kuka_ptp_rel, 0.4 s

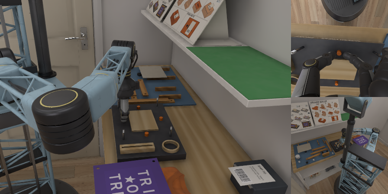R joints -2 87 96 134 -83 92 -18, 250 409 64, 0 0 -100, -90 43 0, 21, tips 0 -23 176, 30 123 158, 0 21 179, -30 123 158. Torso joints 467. Base. Camera 1039 -95 621, -70 55 -45, 60 80 4

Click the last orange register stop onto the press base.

PTP_REL {A1 0.01, A2 -0.09, A3 0.38, A4 -0.05, A5 0.33, A6 0.21, A7 -0.02}
GRIP(12.8)
SET_thumb({thumb_x 0.0, thumb_y 4.3, thumb_z 0.0})
SET_middle({middle_x 0.0, middle_y -6.1, middle_z -1.0})
SET_torso({t1 -1.1})
